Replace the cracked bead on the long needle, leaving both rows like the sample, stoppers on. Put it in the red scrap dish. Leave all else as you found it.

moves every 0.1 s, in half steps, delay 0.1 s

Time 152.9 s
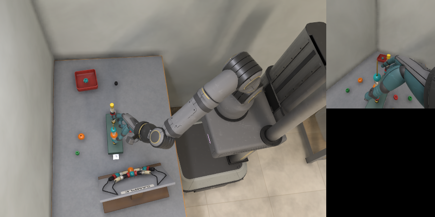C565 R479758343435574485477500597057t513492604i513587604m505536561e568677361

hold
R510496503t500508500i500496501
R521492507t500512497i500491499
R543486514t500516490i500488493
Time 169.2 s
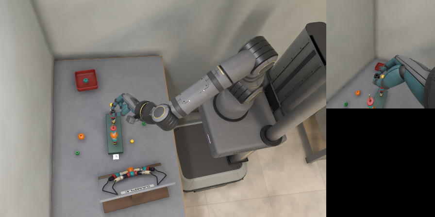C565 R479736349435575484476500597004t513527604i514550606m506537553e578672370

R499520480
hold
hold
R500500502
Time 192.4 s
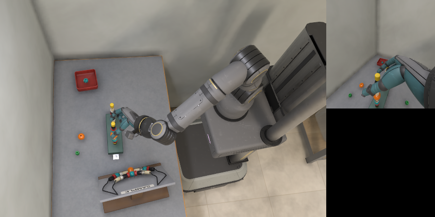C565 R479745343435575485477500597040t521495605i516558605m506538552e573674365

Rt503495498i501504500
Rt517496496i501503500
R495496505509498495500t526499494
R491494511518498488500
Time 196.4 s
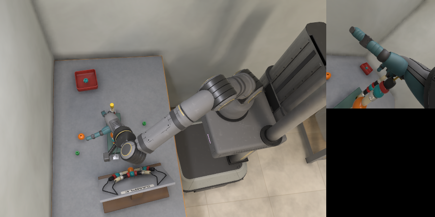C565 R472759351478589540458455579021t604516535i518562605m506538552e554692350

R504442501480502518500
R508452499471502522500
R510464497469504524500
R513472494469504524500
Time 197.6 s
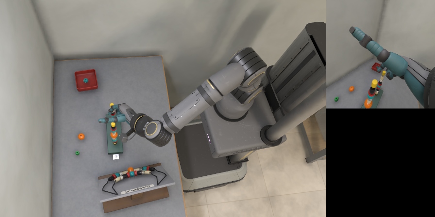C565 R479741345442581493475490596021t604516535i518562605m506538552e573674365

R515484490473502519500
R509490495482502512500
hold
hold
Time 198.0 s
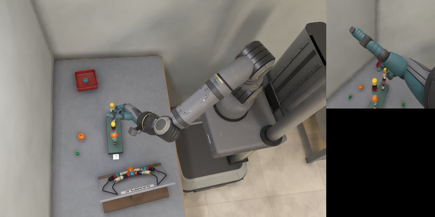C565 R481739343435574484476500597021t604516535i518562605m506538552e576673367

hold
R498502500t497493513i496501500m499499510
R496504499t483484537i495499500
R494508499t461481554
R494508501t438487555
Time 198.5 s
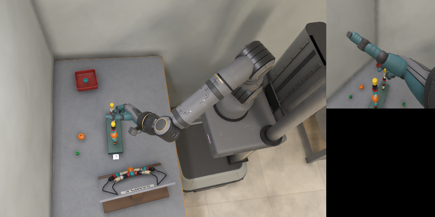C565 R480739343435574484476500597031t596505557i514562605m505536561e576673367

R494510501t422499538
R494510501t441505518
R494514499t466512505
R494518499t489511500
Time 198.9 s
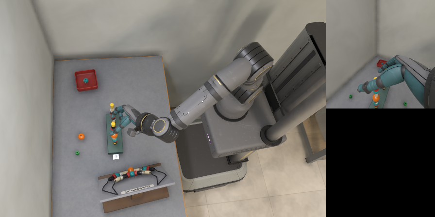C565 R479741343435574484476500597037t518499605i513561605m505537562e575673366

R494520499
R496520501t499506499
R496514501t500508500
Rt500501500i500499500
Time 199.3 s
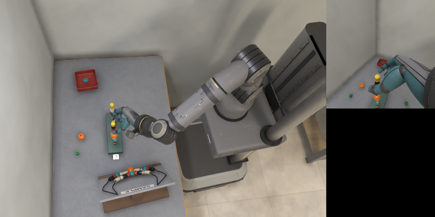C565 R479745343435574484476500597026t513510605i513561605m505537562e573674365

Rt501514498i502484496m500500499
Rt500502500i500499500m501500500
Rt500503500i499500500
Rt499500501i498504502m500500501
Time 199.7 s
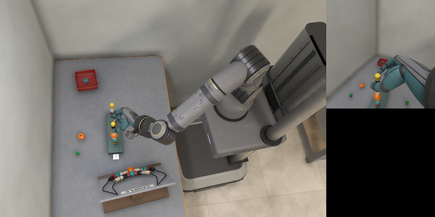C565 R478745343435574484476500597015t513518604i514554604m505537562e573674365

Rt499504500i499498501
Rt500505500i500496500
Rt500506500i500494500
Rt500506500i500494500
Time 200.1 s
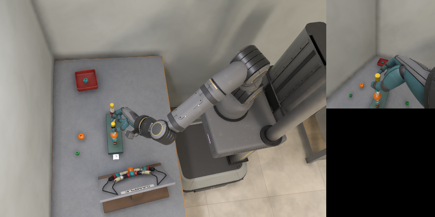C565 R478745343435574484476500597013t513520605i513555605m505537562e573674365

Rt500505500i500495500
Rt500505500i501494500
Rt500505500i501494500
Rt500505500i500499500
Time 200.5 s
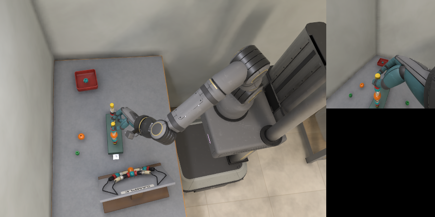C565 R478745343435574484476500597005t513526605i513550606m505537562e573674365

Rt500503499i500495498
Rt500507498i501491497m500500498
Rt501510496i502487495m500500497
Rt501511496
R500498500t501512496i502487495m500500497
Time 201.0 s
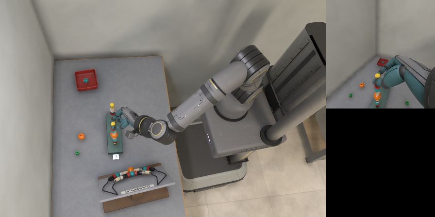C565 R478745343435574484476500597002t513527604i513548606m505537560e573674365

R500496500m500500497
hold
Rm500500497
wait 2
R502498502t501506498i501494498
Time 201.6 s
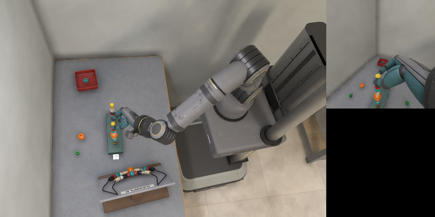C565 R478745343435574484476500597002t512528604i513548606m505537556e573674365

R502500502t501500500i500499500m500500501
Rt500499500i500501500
Rt500498500i500501500
Rt500498500i500502500
R502500502t500497500i500502500
R510498503t500492500i499511499m500500502
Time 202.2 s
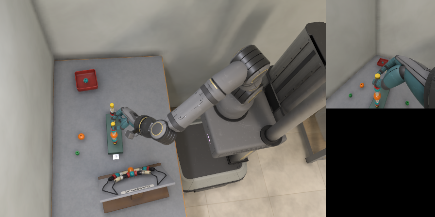C565 R479745343435574484476500597007t512525604i513551606m505537557e573674365

R521492507t500487500i499515499
R543484512t500486500i499516499
R564474516t500491500i500510500m500500502
R582460521m500500503
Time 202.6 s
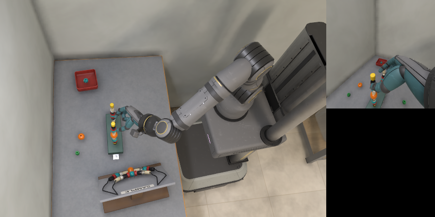C565 R483744344435574484476500597026t512513605i512565605m505537559e576673367

R590446524m500500503
R588442523
R578444520
R557458515
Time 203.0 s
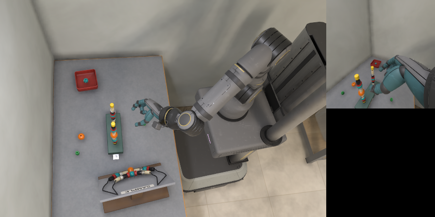C565 R500733348435574484476500597030t512510605i513568605m505537562e591669380

R535472511
R517486506
R506494503
hold
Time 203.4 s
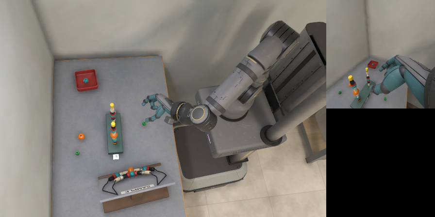C565 R505730349435574484476500597030t512510605i513568605m505537562e595669384

hold
hold
hold
hold
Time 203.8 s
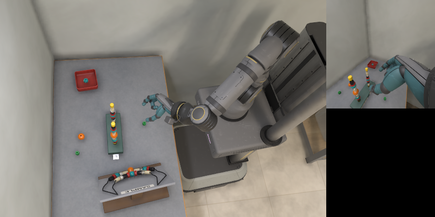C565 R505730349435574484476500597030t512510605i513568605m505537562e595669384

hold
hold
hold
hold
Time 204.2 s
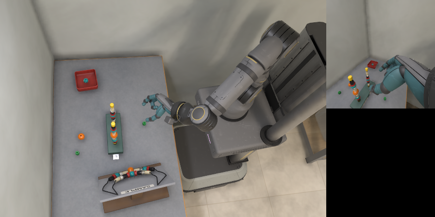C565 R505730349435574484476500597030t512510605i513568605m505537562e595669384

done
